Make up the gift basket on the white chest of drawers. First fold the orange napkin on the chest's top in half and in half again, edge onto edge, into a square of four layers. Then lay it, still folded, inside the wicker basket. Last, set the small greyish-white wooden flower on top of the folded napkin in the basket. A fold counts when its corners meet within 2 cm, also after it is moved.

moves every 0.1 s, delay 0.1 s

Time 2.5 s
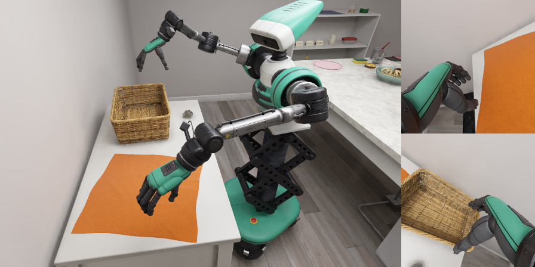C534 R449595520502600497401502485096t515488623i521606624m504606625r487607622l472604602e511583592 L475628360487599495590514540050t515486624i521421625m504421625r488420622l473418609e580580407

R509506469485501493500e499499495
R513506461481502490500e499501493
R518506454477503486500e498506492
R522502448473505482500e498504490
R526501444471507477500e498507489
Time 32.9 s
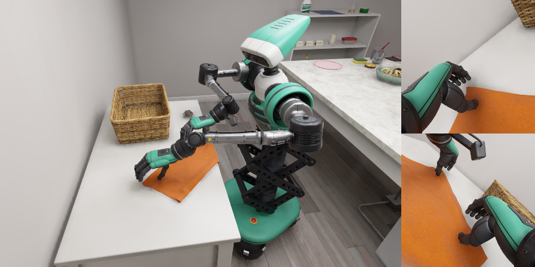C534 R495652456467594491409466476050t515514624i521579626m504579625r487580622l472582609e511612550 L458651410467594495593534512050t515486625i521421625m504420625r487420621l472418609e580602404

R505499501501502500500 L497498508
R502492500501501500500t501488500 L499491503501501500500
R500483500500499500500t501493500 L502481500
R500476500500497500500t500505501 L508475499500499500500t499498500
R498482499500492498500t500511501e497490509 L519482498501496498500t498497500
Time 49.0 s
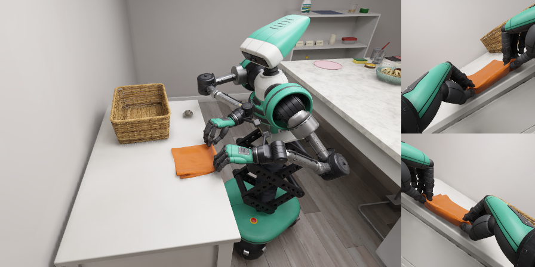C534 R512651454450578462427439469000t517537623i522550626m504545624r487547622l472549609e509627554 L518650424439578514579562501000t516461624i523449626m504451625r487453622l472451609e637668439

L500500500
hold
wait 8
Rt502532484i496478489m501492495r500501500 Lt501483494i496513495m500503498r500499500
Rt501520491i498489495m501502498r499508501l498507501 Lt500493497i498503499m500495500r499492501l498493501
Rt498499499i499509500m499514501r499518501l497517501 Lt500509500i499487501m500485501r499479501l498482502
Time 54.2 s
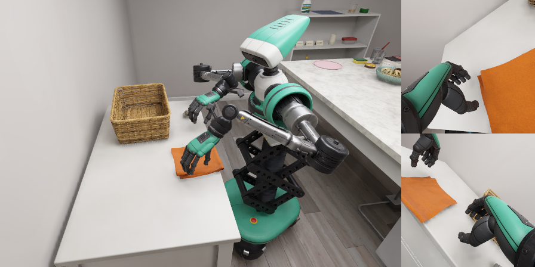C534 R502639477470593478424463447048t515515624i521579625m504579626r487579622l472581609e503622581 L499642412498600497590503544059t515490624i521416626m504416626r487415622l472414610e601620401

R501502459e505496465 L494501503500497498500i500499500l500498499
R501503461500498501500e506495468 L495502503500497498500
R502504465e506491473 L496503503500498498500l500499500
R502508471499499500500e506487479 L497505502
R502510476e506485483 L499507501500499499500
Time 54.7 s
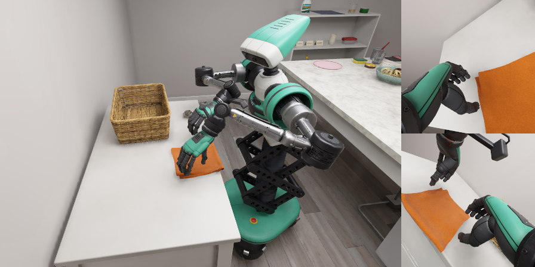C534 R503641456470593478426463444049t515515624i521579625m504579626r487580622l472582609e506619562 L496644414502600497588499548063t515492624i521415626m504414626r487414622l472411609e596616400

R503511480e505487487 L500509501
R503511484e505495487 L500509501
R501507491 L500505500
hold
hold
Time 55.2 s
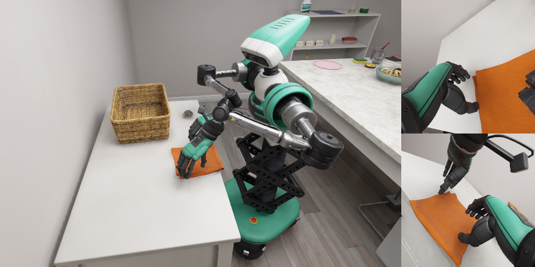C534 R504646448470593477426462445049t515515624i521579625m504579626r487580622l472582609e509615555 L496648414503600498587499549063t515492624i521415626m504414626r487414622l472412609e596616400

hold
hold
R501504500 L500505500500500501500
R501508500 L500510500499500501500
R500510500 L501512500499501501500
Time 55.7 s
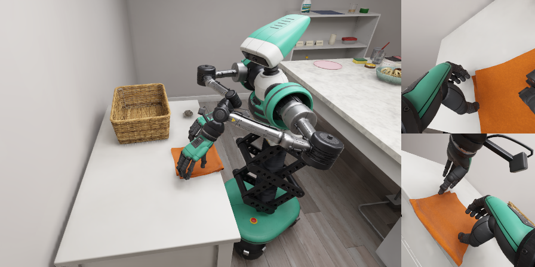C534 R504647448470593477426462445049t515515624i521579625m504579626r487580622l472582609e509615555 L496649414502600497587499549063t515492624i521415626m504414626r487414622l472412609e596616400

R500511500 L501512500
R500510500 L500512500500500501500
R501509500 L500511500
R500506500
L501505500499500500500
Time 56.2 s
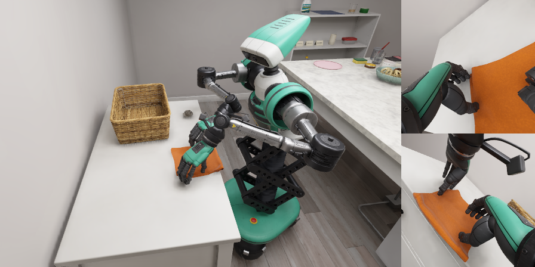C534 R504652448470592477426462445047t515517624i521579625m504579626r487580622l472582609e509618555 L496654414501600497588501548062t514492624i521415626m504414626r487414622l472412609e598618400

Rt500496500
Rt500496501 L499505499500500500500
Rt500495501 L500505499t501503501i500497500m500498500r500498500l500498499
Rt500495501 L501505499500502500500t502508501i500494500m500494500r500494500l500495498
Rt501494501 L503505498500505500500t502509501l500496499
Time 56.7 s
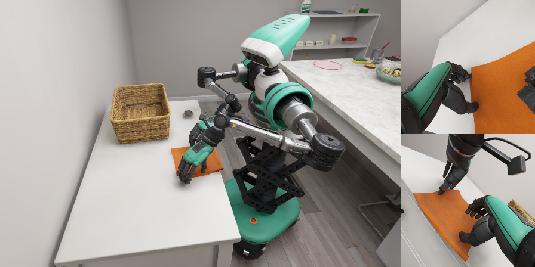C534 R504652448470593477426462445047t515517624i521579625m504579626r487580622l472582609e509618555 L496654414501600496588501548063t514491624i521413626m504413626r487413622l472411609e598618400

L504506498500506501500t501510500l500499500
R499505499t500493500 L504506499499505501500t501507499l500499500
Rt500493500 L503506499499503500500r500502500l500501500
Rt500492500 Lt500493500i500504500m500503499r500506500l500504501
Lt500483500i500509500m500505499
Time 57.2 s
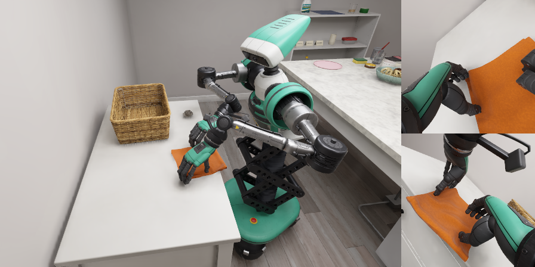C534 R504652448470593477426462445047t515517624i521579625m504579626r487580622l472582609e509618555 L497654414501600496591501541076t516500624i521409626m504409626r487409622l472409608e600620401

Rt501492501 Lt500481500i500509500m500506499r500505500l500504501
Rt501491501 Lt500486500m500505500r500504500l500504500
Lt500491500i500504500m500505501r500507500l500507500
Rt501490501 Lt500495500m500505501r500508500l500507500
Lt500496500l500505500
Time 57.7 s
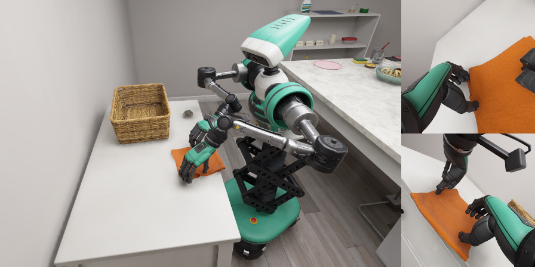C534 R504652448470593477426462445047t515517624i521579625m504579626r487580622l472582609e509618555 L498654414501600496591501541056t515490625i521420626m504417625r488419622l472418609e600620401

Rt501489500 Lm500503500r500504500l500504500
Rt501489500 Lt500497500i500501500r500503500l500503500
hold
Rt501488500
Lt500497500r500501500l500501500
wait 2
Rt500488500
hold
Rt500487500
hold
Lt499503500i500495500m500494500r500495500l500495500
Lt498513500i500491500m500489500r500486500l503498501
Lr500486500l503498501
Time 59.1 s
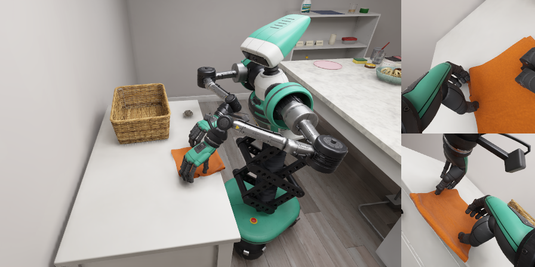C534 R504651448470593477426462445049t515515624i521579625m504579626r487580622l472582609e509618555 L497654414501600496591501541056t515491624i521420626m504419626r488425622l472423609e600620401

Lr500489500l502498500
Rt500487500 Ll500495500
hold
Ll499496500
Rt500486501 Ll499494499
Ll499494498
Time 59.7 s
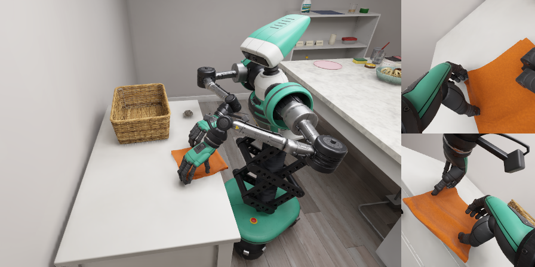C534 R504651448470593477426462445049t515515624i521579625m504579626r487580622l472582609e509618555 L497654414501600496591501541076t512502624i521412626m504410626r487409622l474414610e600620401

Ll499494498
hold
hold
R499497504t500486499 L501494495
R498488510e496491510 L502483491
R497481517e495484517 L501477491
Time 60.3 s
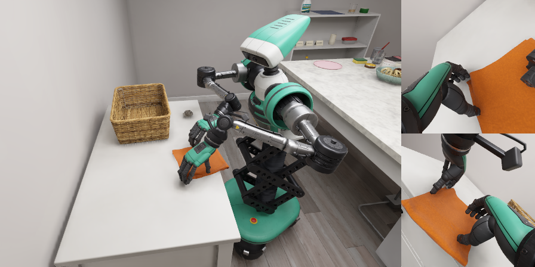C534 R504650449470593477426463444058t515506625i521579625m504579626r487580622l472582609e509618555 L498652412501600496591501541077t513503624i521412626m504410626r487409622l473409609e600620401

R497480523t500506500e495480521 L502477493
R497481524t500511500e496480522 L502479495
R497486521t500511500e496488521 L501484495
R498491512e498493512 L500491496
hold
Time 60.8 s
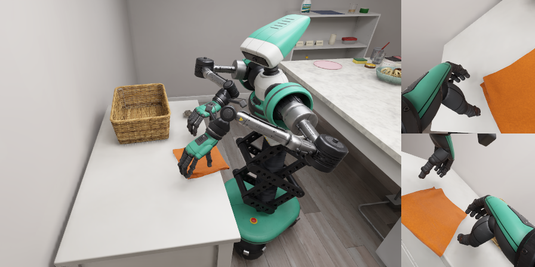C534 R502641460470593477426462445051t515512625i521579625m504579626r487580622l472582609e506609566 L498642409500600496591502541077t513503624i521412626m504410626r487409622l473409608e600619401

L500500500
hold
hold
hold
L499500501500505500500t502494500i500504500m500506500r500505500l500506501
L498501501500510500500t502489500i500510500m500511500r500510500l500512501
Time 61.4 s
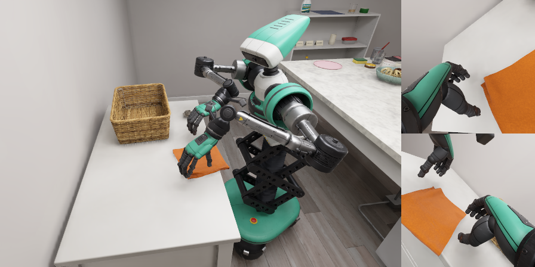C534 R502640460470593477426462445050t515514625i521579625m504579626r487580622l472582609e506608567 L498642409500600496591502541077t513503624i521412626m504410626r487409622l473409608e600619401

L498501501500514501500t502488500i500511500m500512500r500511500l499511500
L498501502500516501500t501488500i500510500m500512500r500512500
L497502502500517501500t500488500m500506500r500505500l499500499
L497502502500518501500t500489500m500504500r500505500l500503500
L497502502500518501500t500493499i500506499m500503499
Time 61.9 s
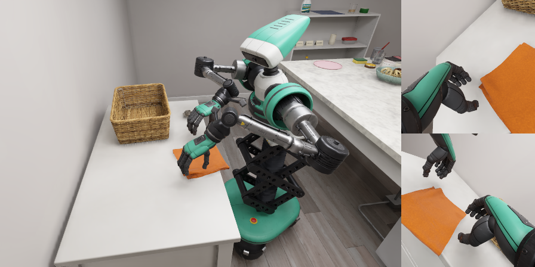C534 R502640460470593477426462445050t515514625i521579625m504579626r487580622l472582609e506608567 L497642410498600496599502516046t515486624i521426626m504426626r488424622l472421609e601621401

L497501503500517501500t500501500i500501500m500501500l500502500
L497501503500517500500t500499500i500501500m500501500l500501500
L497501503500518500500i500498500m500499500
L497502502501517501500
L497501502501516501500
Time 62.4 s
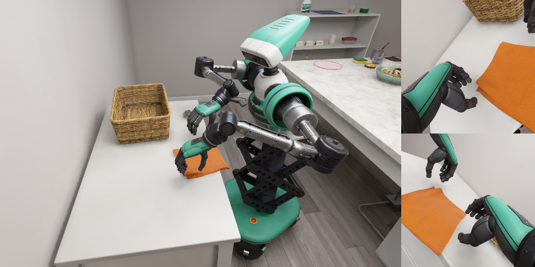C534 R502640460470593477426462445050t515514625i521579625m504579626r487580622l472582609e506608567 L495643411496600497598503482038t515481624i521429625m504428625r488426622l472424609e600620401

L498501502500513501500
L498501501500510501500
hold
L500499500500501500500
hold
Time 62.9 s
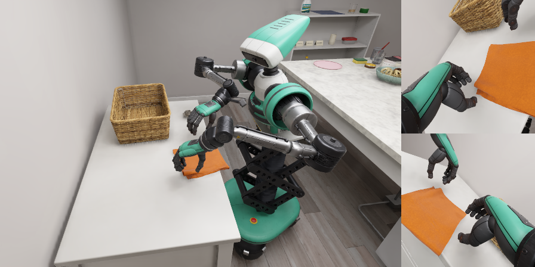C534 R502641460470593477426462445050t515514625i521579625m504579626r487580622l472582609e506608567 L494644412494600499592505462038t515480624i521428625m504427625r488426622l472425609e599619401

hold
L494508500499500499500
L488516500499500498500
L488518500499500498500
L492517500500500498500
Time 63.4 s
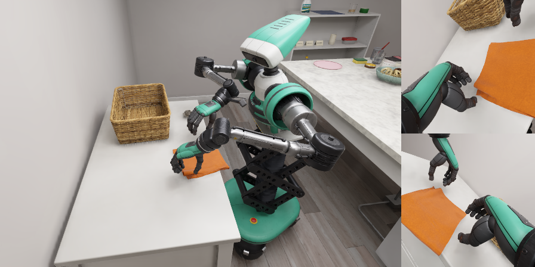C534 R502640460470593477426462445050t515514625i521579625m504579626r487580622l472582609e506608567 L491647412496600497592503461038t515480624i521428625m504427625r488426622l472425609e596617400

L497515500500500499500
L500513500
L501508500
hold
L500502500
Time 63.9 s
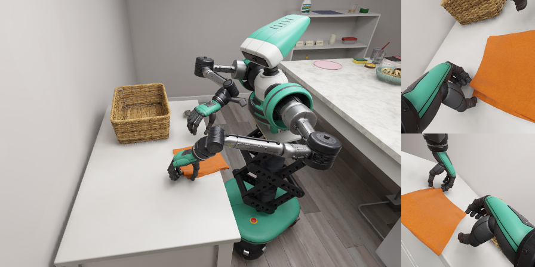C534 R502640460470593477426462445050t515514625i521579625m504579626r487580622l472582609e506608567 L489654412497600497592501461037t515480624i521428625m504427625r488426622l472425609e595616400

hold
Lt500499500i500508500m500507500
Li501507501m500507502
Li501507501m500508502
Li501507500m500509500
Li501507500m500510499
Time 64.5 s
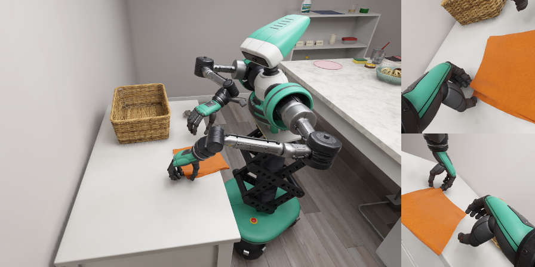C534 R502641460470593477426462445050t515514625i521579625m504579626r487580622l472582609e506608567 L489654412497600497592502461030t515479624i522435626m504434627r488426622l472425609e595616400

Li501507500m500510498
Li501507499
Li499509498m500501499
Li499508498m500498500
hold
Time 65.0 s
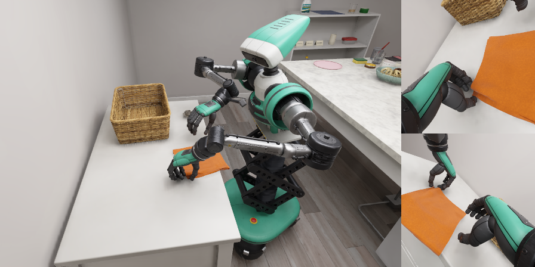C534 R502641460470593477426462445050t515514625i521579625m504579626r487580622l472582609e506608567 L489654412497600497592502461019t515478624i522445625m504445625r488426622l472425609e595616400

Li500503500
Li500502500
hold
Rt500501500i500499500m500498500r500498500l500498500
R495502498502504498500t500505500i500495500m500494500r500495500l500495500
R488504497505508494500r500495500l500495500
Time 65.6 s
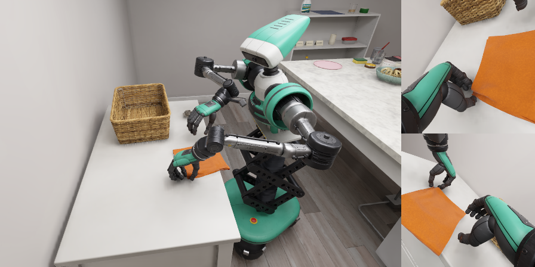C534 R502640460470593477426462445050t515514625i521579625m504579626r487579622l472581609e506608567 L489654412497600497592501461017t515478624i522449625m504443625r488426622l472425609e595616400

R484506495506511492500t500505500i500495500m500494500r500495500l500495500e506493482
R482507495506514491500t500504500i500495500r500495500l500496500e508488481
R481507495505515490500t500504500e509491478
R481507495505514490500t500505499m500498499
R480508495505514490500t500501500m500499500
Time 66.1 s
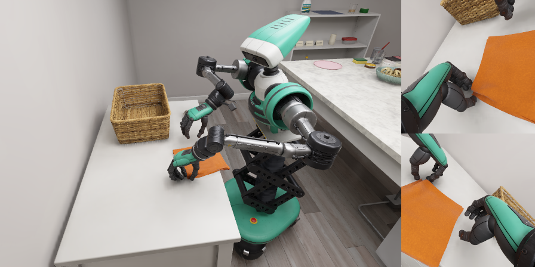C534 R494644459481598492411479460035t515521625i521571625m504571626r487571622l472574609e509605558 L489654412497600497592501461017t515478624i522449625m504443625r488426622l472425609e595616400

R480509496504514490500t500501500
R484510496503512491500
R487512497502509493500
R492515498501506496500
R496518499
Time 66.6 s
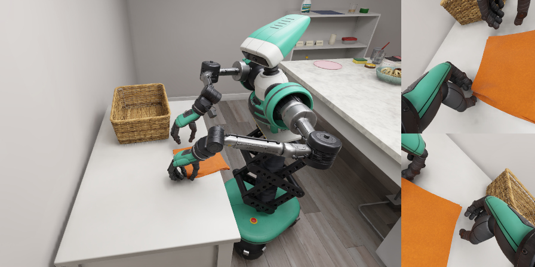C534 R485649457498600502402498481032t515523624i521570625m504570626r487571622l472573609e514608547 L489654412497600497592501461017t515478624i522449625m504443625r488426622l472425609e595616400

R499513498
R501507495
R502503493
R502503491501499500500
R502503491
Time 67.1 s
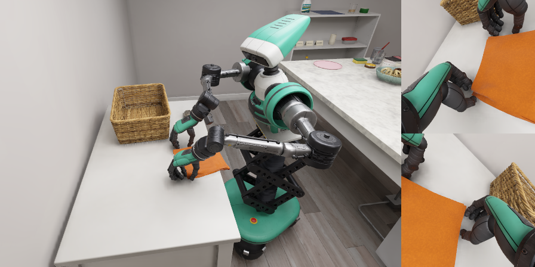C534 R485654455499600502401500483031t513524624i521570625m504570626r487571622l472573609e515611544 L489654412497600497592501461017t514478624i522449625m504443625r488426622l472425609e595616400

R503503491500499500500t503500500
R502503493
Rt504499501m500501500
hold
hold
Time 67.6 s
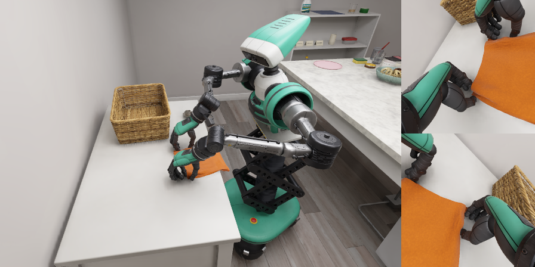C534 R485654452499600503402500482031t514524624i521570625m504570626r487571622l472573609e517611541 L489654412497600497592501461016t514478624i522450625m504443625r488426622l472425609e595616400

R501495500t504497501i500502501m500501500r500502500l500501500 L497496497
R501488502499499500500t504490500i500509500m500507499r500507500l500507500 L495489493
R503480503498497501500t500487500i500513500m500512500r500512500l500512500e496488509 L496482490
R506477502496495500500t498484499i500516500m500516500r500516500l501513500e496482511 L499478489
R510479497495493500500t498484499i500516500m500517500r500516500l501512499e497483510 L508478487500498501500
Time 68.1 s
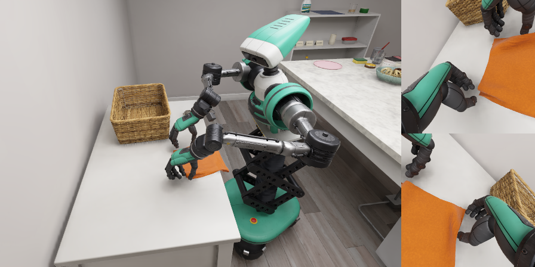C534 R486649453499600501402499479052t517513625i521581626m504580625r487580622l472583609e516609543 L488649408497600497592501461017t515478624i522450625m504443625r488426622l472425609e593614401

R513483492494492500500t499483500i500514500m500517500r500517500l501511497e498488508 L518480484501496501500
R515489485494492499500t499483499i500516499m500517500r500517499l500511495e501492501 L530485482502493502500
R515493480494493499500t500488499i500512499m500512500e505491496 L539487483502491503500e533528501
R515498479495493499500r500507500l499507496e505496493 L546491483502490502500e536531506
R515498479495493499500l499506497 L547490484501490502500
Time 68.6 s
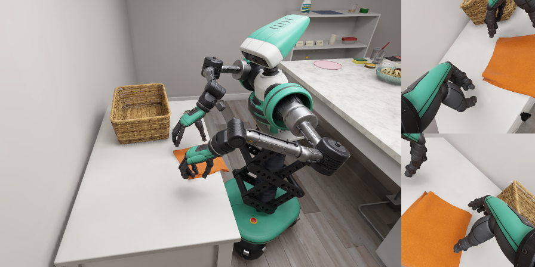C534 R493642445501599490406498466096t515489623i521604625m504605626r487605621l473597606e516602546 L502640400493600499596506472017t515479624i522450625m504443625r488426622l472425609e603622401

R513499481494493499500l499506497 L547490484501490502500
R511499483495494499500l499505497 L546490484502490502500
R507500490497497499500 L545490485502490502500
L543491486501490502500e520521513
L535492488501492502500e516514511
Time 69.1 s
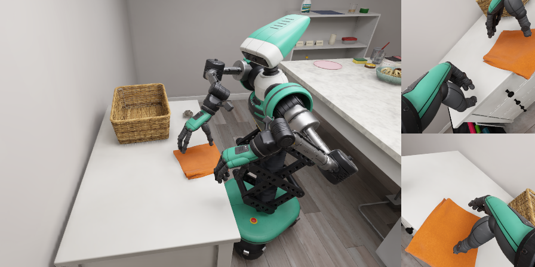C534 R499642437504598483410496457096t515488623i521605624m504606626r487607622l472601604e518604542 L527635391488599500599512492017t515479624i522450625m504443625r488426622l472425609e618639407

L526494492501495501500
L513496496
R500500500 L504500499500499499500
hold
hold
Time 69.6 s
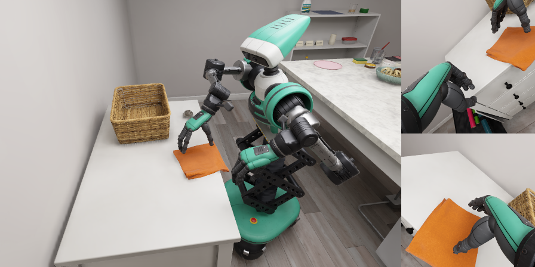C534 R499642437504598483410496457096t515488623i521605624m504606626r487607622l473601604e518604542 L536633388486599500599514499017t515479624i522450625m504443625r488426622l472425609e623644411

hold
hold
R500500500
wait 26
R502509499500499500500t500505502i500496501m500499500r500498500l500498501
R504517497500498500500i500495502m500496500r500495500
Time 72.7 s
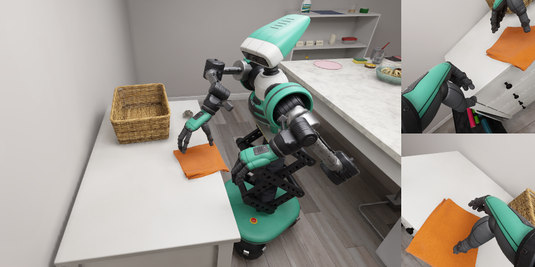C534 R499642437504598483410496457096t515488623i521605624m504606626r487607622l472602604e518604542 L536633388486599500599514499017t515479624i522450625m504443625r488426622l472425609e623644411

R504519497i500496501
R503516498m500501500r500497499
R502514499t500506501i500496501m500501500
R501512500t500501500i500504499m500498500
R500511500t500503501i500505499m500498500
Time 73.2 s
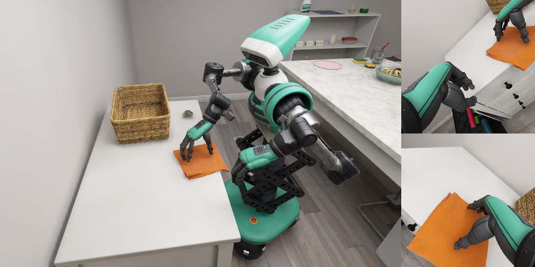C534 R501651436505598483410496456089t515496625i521596627m504604626r487601621l473598606e517608541 L536633388486599500599514499017t515479624i522450625m504443625r488426622l472425609e623644411

R499511500t500513502i500498500m500496500e499503502
R500507500t500498500i500501500m500501500e500499501
Rt500506501i500501500m500498500r500497500l499500500
Rt499513501i500498500m500496500r500496500
Rt499516501i500494501m500495500
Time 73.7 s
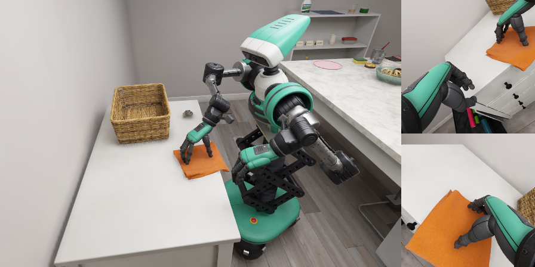C534 R501654436505598483410497456088t516497626i521600626m504601625r487599621l472597606e517609541 L536633389486599500599514499017t515479624i522450625m504443625r488426622l472425609e623644411

R500504500t500516501i500495501
Ri500497501m500497500r500498500l500501500
Rt500515499i500495501m500496500l500499500
R498508499t500528497i500488501m500492500r500498500
R498509499t501533495i500485500m500491500r500498500
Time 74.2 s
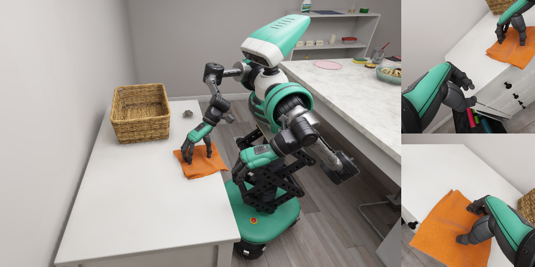C534 R501654436506598483410498456068t517510626i521591628m504595625r487596621l472595607e517609541 L536633389486599500599514499017t515479624i522450625m504443625r488426622l472425609e623644411

Rt500531493i500485498m500490499r500495500l500497502
R498509499t500526489i500481494m500481498r500490501l500492503
Rt501523488i500475492m500473497r500486501l500487502 L499500499
Rt501514493m500478498r500483500l500484501
Rt501507498m500485499r500481500l500484500
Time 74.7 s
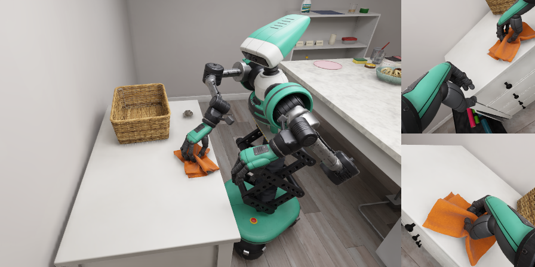C534 R500655436503598482410495456003t518550615i521564623m504572623r488585621l472584609e517609542 L536633388486599500599514499017t515479624i522450625m504443625r488426622l472425609e623644411

Rt501509497i499488497m500491499r499485500l500486500
Rt501510496i499487496m500493499r500495500l500490500
Rt501511495i499485496m500493499r500496500l500494500
Rt501512494i499484495m500493498r500496500l500496500
Ri499483495m500492499r500497500
